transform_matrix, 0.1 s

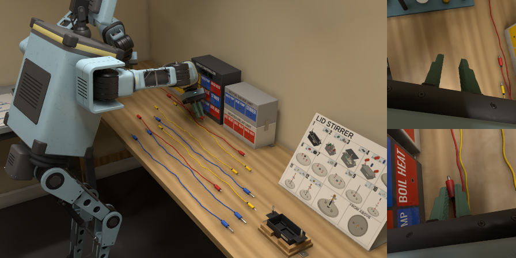R 583 -169 37, -5 -61 -79, -100 8 0, 12. L 435 226 184, 32 47 -82, 83 -56 1, 28. Base. Camera -667 -1618 970, 57 68 -47, 77 -64 0
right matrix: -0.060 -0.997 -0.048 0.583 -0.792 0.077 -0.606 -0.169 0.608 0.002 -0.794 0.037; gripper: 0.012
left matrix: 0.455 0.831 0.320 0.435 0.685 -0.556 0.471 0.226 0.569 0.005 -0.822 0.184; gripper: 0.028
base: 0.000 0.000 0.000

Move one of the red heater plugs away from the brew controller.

right matrix: -0.127 -0.987 -0.100 0.567 -0.784 0.161 -0.600 -0.158 0.608 0.002 -0.794 0.064; gripper: 0.000
